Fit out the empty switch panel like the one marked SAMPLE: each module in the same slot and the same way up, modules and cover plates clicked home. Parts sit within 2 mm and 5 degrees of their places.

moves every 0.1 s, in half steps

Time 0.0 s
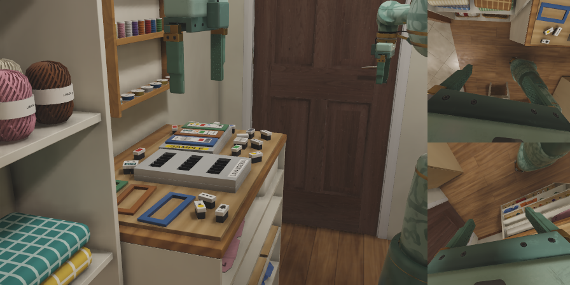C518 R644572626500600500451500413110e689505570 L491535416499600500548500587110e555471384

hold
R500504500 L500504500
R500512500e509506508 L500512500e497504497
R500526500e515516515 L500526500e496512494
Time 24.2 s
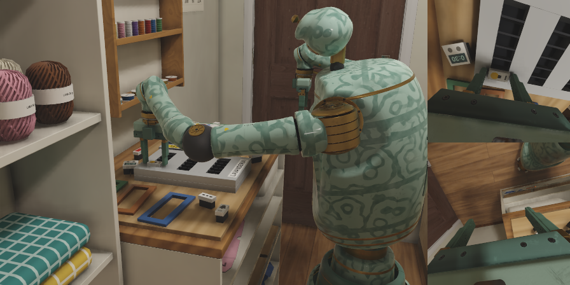C518 R588610676500600500469500405110e654577661 L453621559500600500595500469053e490586500

L500496500
L500486500
L503476497500502500500
L512476483503510499500
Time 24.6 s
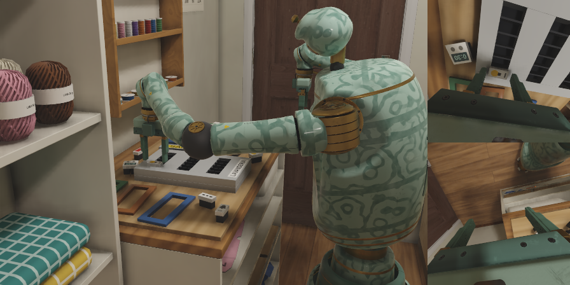C518 R587610676500600500469500405110e654577661 L454618559500600500595500468053e490584500

L522480468503522499500
L538484442503538497500
L556484422506554496500e497498396
L567488407507566494500e503492377
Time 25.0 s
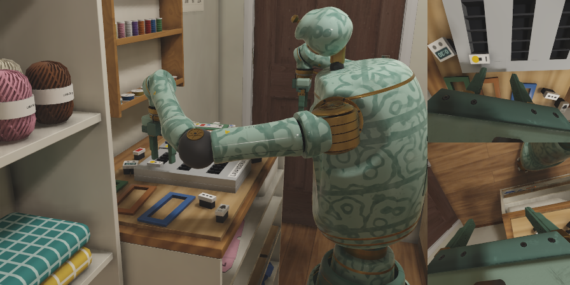C518 R587610676500600500470500405110e654577661 L463614546501600504580501441053e489584485

L574490399506570492500e514492377
L576494396505572489500e523490381
L577494394505574489500e533486384
L577500392503574488500e541482391
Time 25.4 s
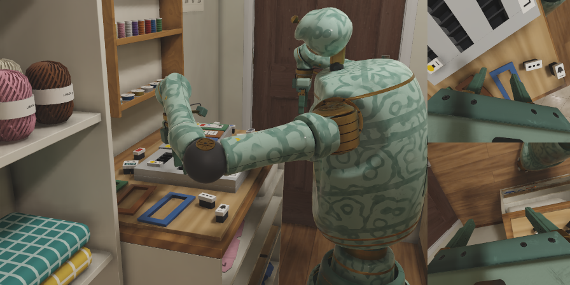C518 R587610676500600500469500405110e654578661 L478613524509599505540501408053e493583460

L577502392503574488500e549482397
L577504394501572487500e556480402
L575506393498572488500e561482411
L568506403498566490500e559480423
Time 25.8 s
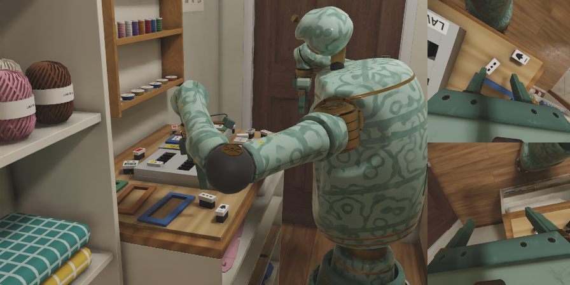C518 R587610676500600500469500405110e654577661 L494615502516599498489500401053e505579439

L557506418498556490500e554484436
L541506441499540493500
L524504465498524495500
L512502483499510497500
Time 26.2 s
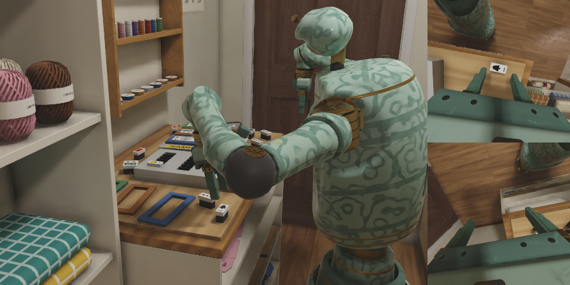C518 R588610676500600500469500405110e654577661 L501616492519598493465500406053e513577429

hold
hold
hold
L504518500
L509538500
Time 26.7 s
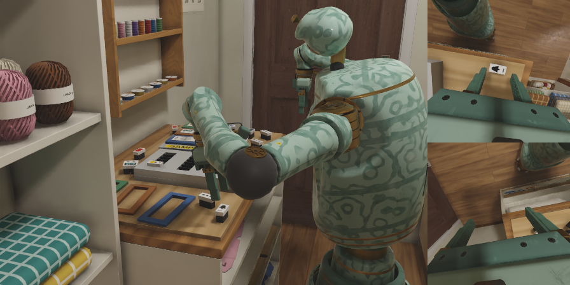C518 R588610676500600500469500405110e654577661 L502617491519598493464500407053e514577428

L507544499
L502538501
L502528501
L500516500500502500460
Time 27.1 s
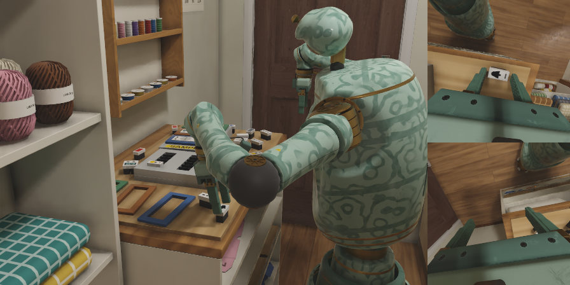C518 R587610676500600500469500405110e654577661 L503625491520598493464500407053e515581428

L500506500500500500460
L500502500500500500490
L500502500500500500490
L500500500500500500490
L500484500
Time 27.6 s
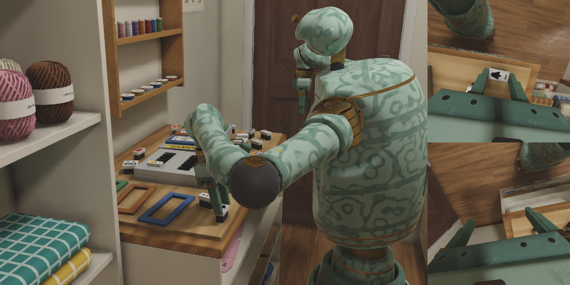C518 R588610676500600500469500405110e654577661 L503626491520598492464500407043e515581428

L500462500
L500444500
L499438502
L493448517500492500500
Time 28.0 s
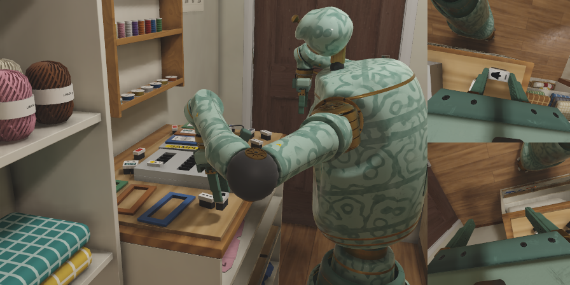C518 R588610676500600500469500405110e654577661 L503616492519598493464500407043e514577429

L485464539500480500500e468476530
L472478569498466499500e449478552
L461484594500454500500
L453488613499444502500
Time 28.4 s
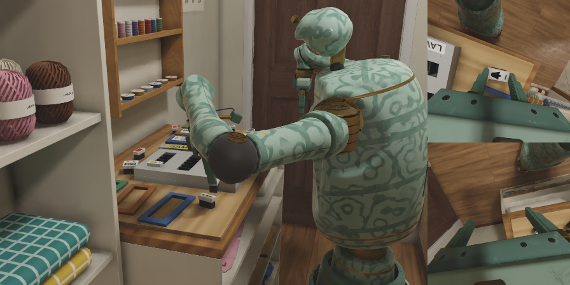C518 R587610676500600500469500405110e654577661 L497610505521598497486500401043e504572439

L449492622501440503500
L447494627501438503500
L447498627502436501500
L447498627501436503500
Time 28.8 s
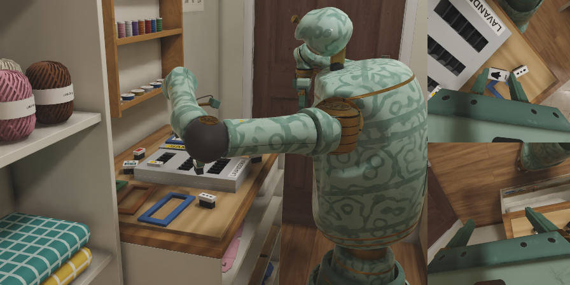C518 R587610676500600500469500405110e654577661 L486609531521598505530499405043e493570460

L447500627501438503500e472502605
L447502627503438503500
L445506627503436503500
L445508627501436503500
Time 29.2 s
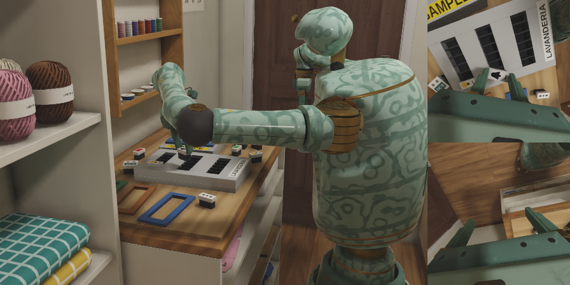C518 R587610676500600500469500405110e654577661 L475609557516598513569499428043e488569483

L446508625501438503500
L451508612503444503500
L458508593503452503500
L469506565503466503500
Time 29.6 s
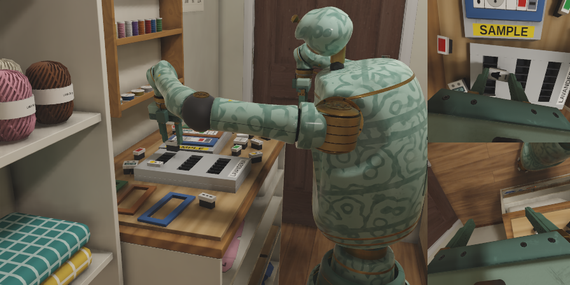C518 R587610676500600500469500405110e654577661 L464611580509598518592499461043e491568506

L482504540502480501500
L492502518502490501500
hold
hold
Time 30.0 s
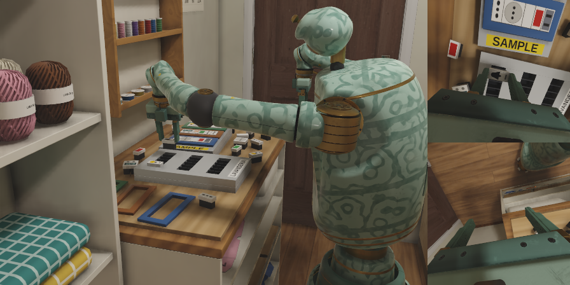C518 R587610676500600500470500405110e654577661 L462611586507598520595500470043e492568512

hold
L502506501
L502514501
L502518501
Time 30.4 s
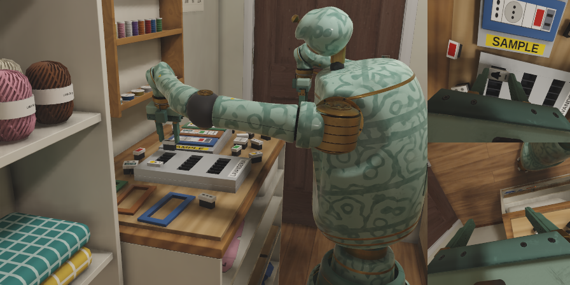C518 R588610676500600500469500405110e654577661 L462613586507598520595500470043e492568512

L502518501
L502516501
L501516498
L501520498
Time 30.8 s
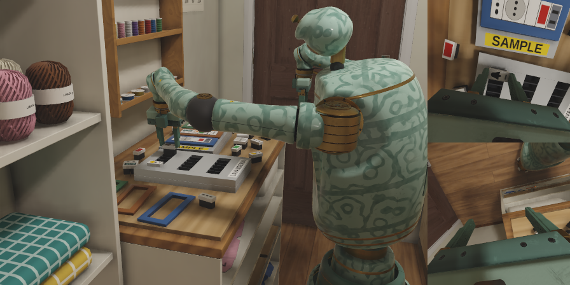C518 R587610676500600500469500405110e654577661 L462616586507598520595500470043e492571512

L500528500
L502532501
L502536501
L501534503
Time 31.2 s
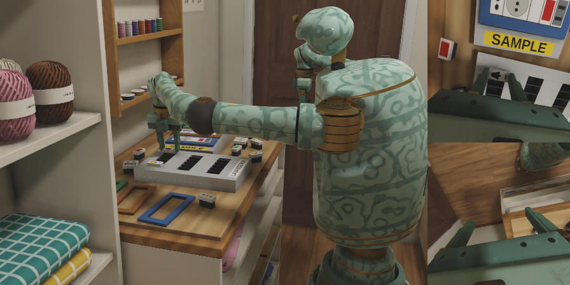C518 R588609676500600500470500405110e654577661 L462620586506598521595501470043e492573511

L501538503
hold
L501526503
L502516501
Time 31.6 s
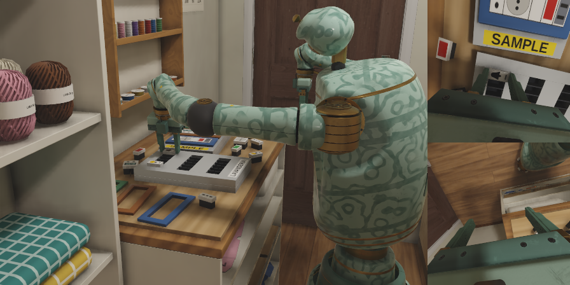C518 R588609676500600500470500405110e654577661 L462621586506598521595501470043e492574512

L500506500
L500504500
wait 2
L502500501
L502498501498500499510
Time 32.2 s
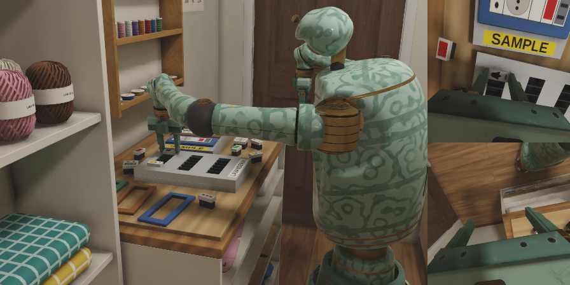C518 R588610676500600500469500405110e654577661 L462621586506598521595501470043e492574511

hold
hold
L500498500
L500496500
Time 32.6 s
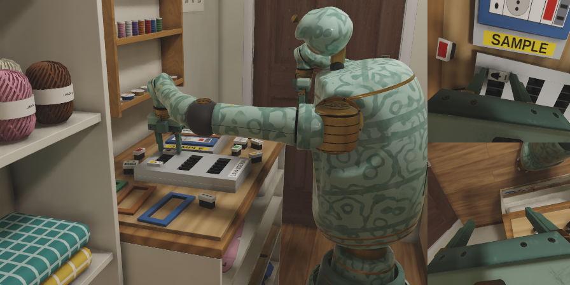C518 R588610676500600500469500405110e654577661 L462621587506598520595500470053e492573512

L501486498
L502476496
L508474482500502500500
L514480463497504501500
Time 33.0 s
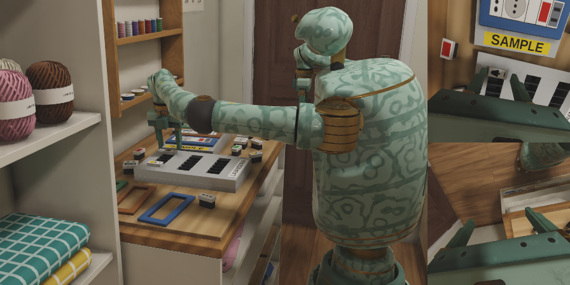C518 R588610677500600500469500405110e654577661 L463617585506598520595500469053e491571510

L525484432495508502500
L537486409493510501500
L543490390493512501500
L547492381490514502500
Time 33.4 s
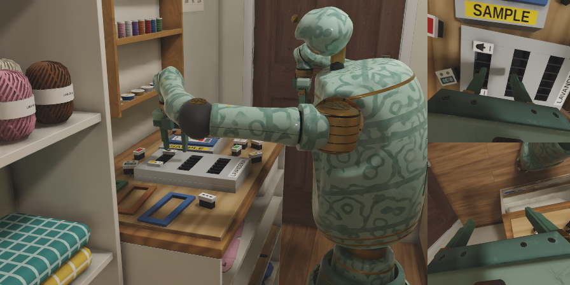C518 R587610676500600500470500405110e654577661 L470614568505599516593501463053e488569491

L548494379490514502500
L550498380490514502500
L549502377490514502500
L549504377488514502500
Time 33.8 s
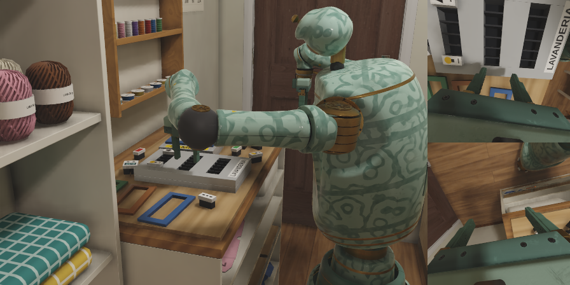C518 R587610676500600500469500405110e654577661 L479614543503600509589502454053e491568467

L549506377490514502500
L547508381490512502500
L543508392490512502500
L537508409492510503500
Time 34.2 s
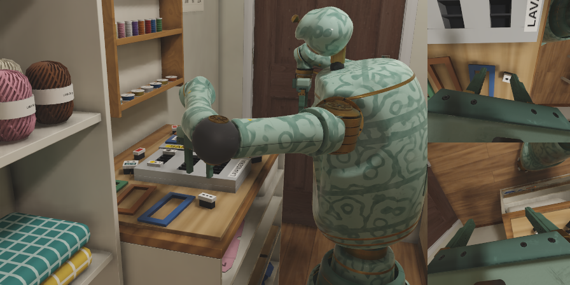C518 R588610676500600500469500405110e654577661 L489615519501600503584501446053e499568446

L526506435495508502500
L515504461496504500500
L508502482
hold
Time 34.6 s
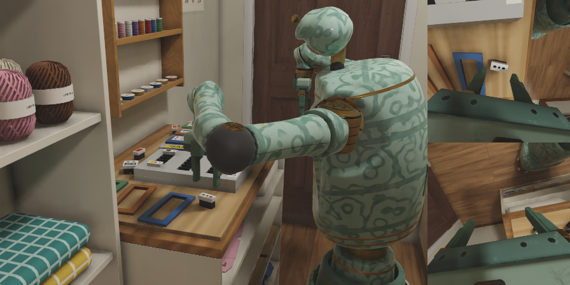C518 R588610676500600500469500405110e654577661 L493616509500600500582501443053e505569438

hold
hold
L501518503
L501538503
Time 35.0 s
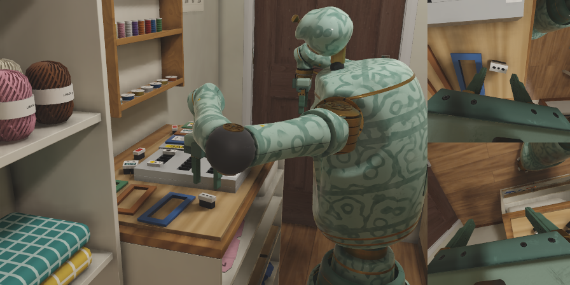C518 R588610676500600500469500405110e654577661 L493619509500600500582500443053e505569438

L501546503
L502540501
L503528499
L501516498500500500460
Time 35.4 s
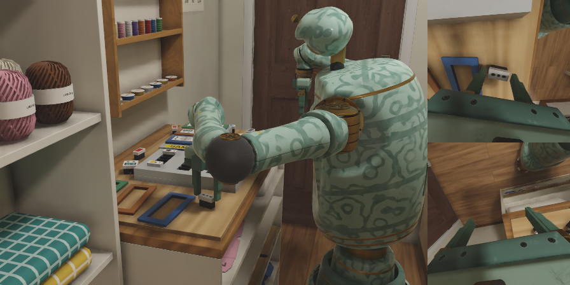C518 R587610676500600500470500405110e654577661 L493626509500600500582500443053e505574439

L500506500500500500460
L500502500500500500460
L500502500500500500490
L500498500500500500490
L500482500500500500490
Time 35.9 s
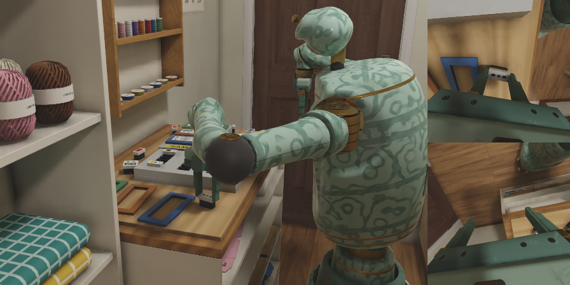C518 R588610676500600500469500405110e654577661 L493627509500600499582500443043e505574439

L500462500
L500446500
L500440504500498500500
L503448523500494500500
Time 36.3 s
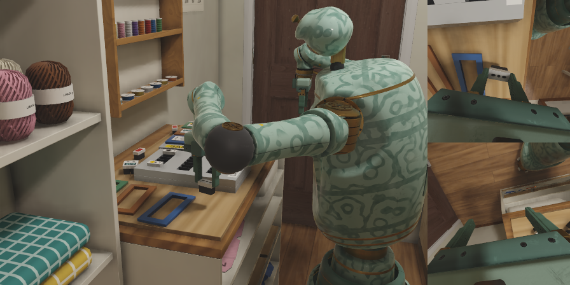C518 R588610676500600500469500405110e654577661 L493615510500600500583500444043e504569439

L506462546500488500500
L511476585500480500500
L513486615500474500500
L516496623500472500500
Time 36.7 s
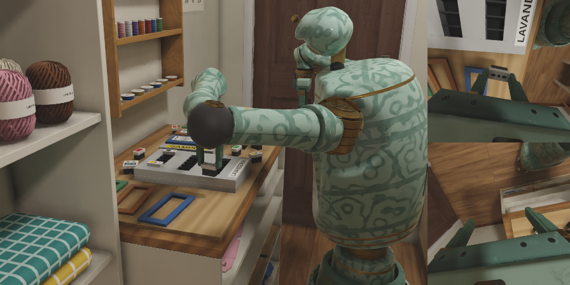C518 R587610676500600500469500405110e654577661 L495611529500600499590499457043e496562455

L514504613502474501500
L511506581504480502500
L507504549502488501500
L503502523502494501500
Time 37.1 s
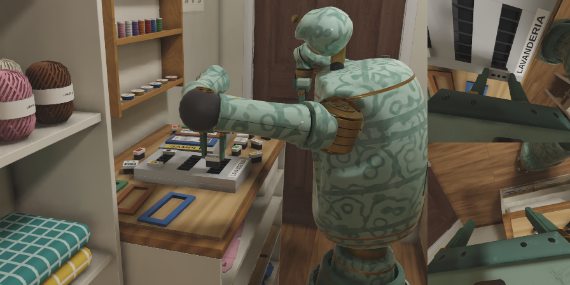C518 R587610676500600500470500405110e654577661 L497612544500600499595500469043e491559472

hold
hold
hold
L501508498
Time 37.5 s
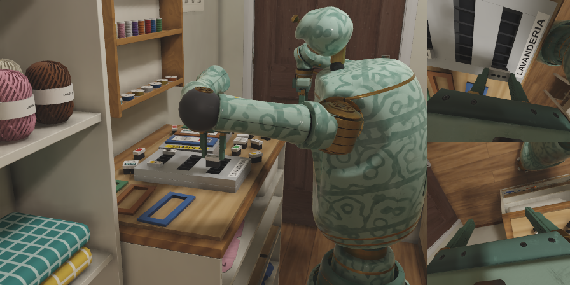C518 R587610676500600500469500405110e654577661 L497612545500600500595500469043e491559473

L499516497
L499520497
L501518498
L501516498
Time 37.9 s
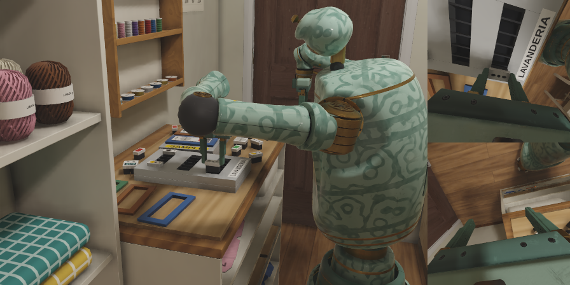C518 R587610676500600500469500405110e654577661 L497616545500600500595500469043e490561473

L501516498
L501520498
L500526500
L500530500
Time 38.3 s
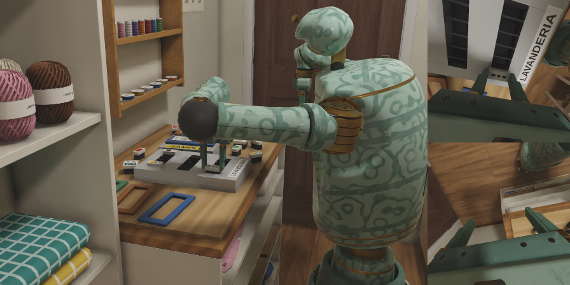C518 R588610676500600500469500405110e654577661 L497620545500600500595500469043e490564473

L501532498
L501532498
L500530500
hold
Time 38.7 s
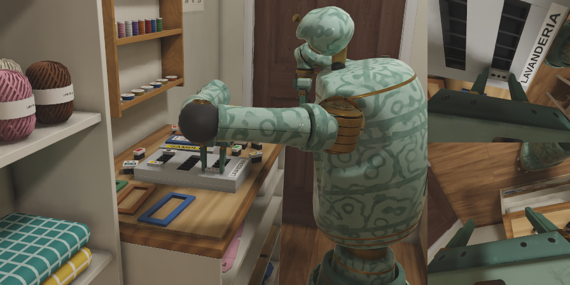C518 R588609676500600500470500405110e654577661 L497622545499600500595501470043e490566473

hold
L501516498
L501506498
L501504498
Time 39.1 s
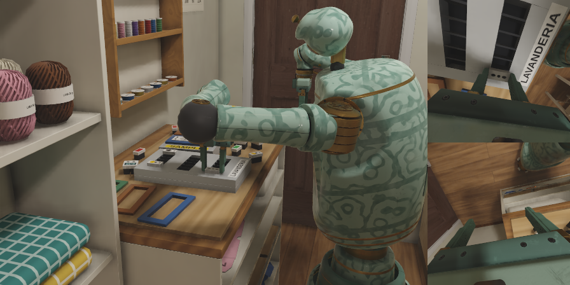C518 R588610676500600500470500405110e654577661 L497622545499600500595501470043e490565473

hold
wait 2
L500500500501500498510
L500496500
L500486500
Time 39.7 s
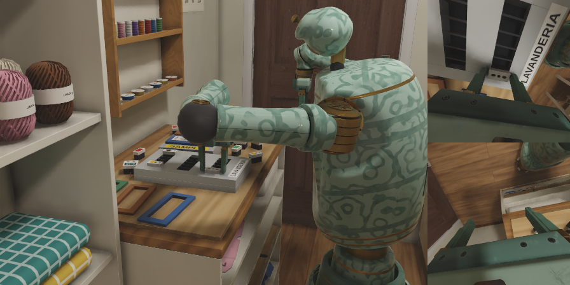C518 R587610676500600500469500405110e654577661 L497622545500600500595500470053e490565473

L500474500500498500500
L491474505500490500500
L476478511503478499500
L456484522507460499500
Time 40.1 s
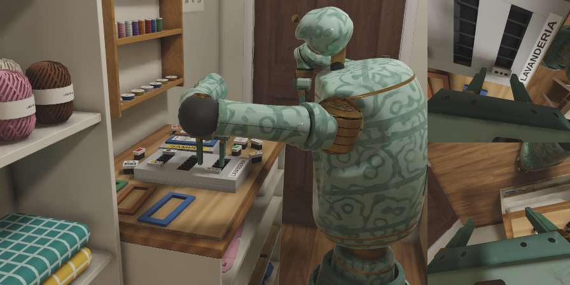C518 R588610676500600500469500405110e654577661 L496617545500600501597500474053e490562473

L439486530512444498500
L427488534515434500500
L421490537514428502500
L418494538515426506500
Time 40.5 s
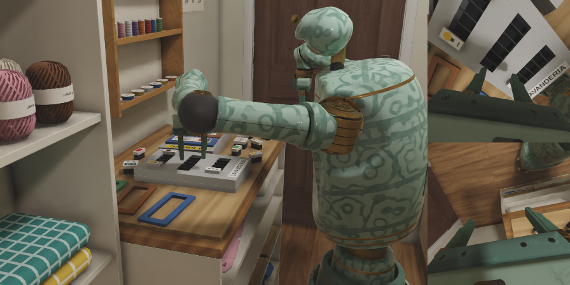C518 R587610676500600500469500405110e654577661 L480614553498599510597500523053e490560476

L416494538514426508500
L414494537514426508500
L412498536513426510500
L413500534510426513500
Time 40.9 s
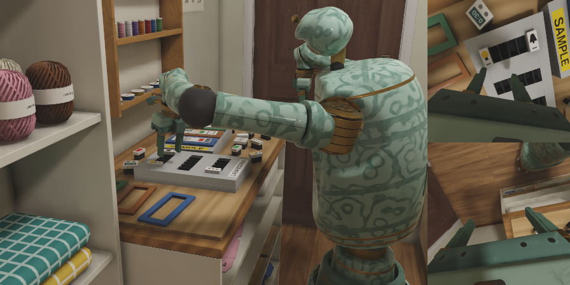C518 R587610676500600500469500405110e654577661 L462613560486598515572500569053e489559483

L413502534509424515500
L413502534508424517500
L417504531506428516500
L425504526504434515500
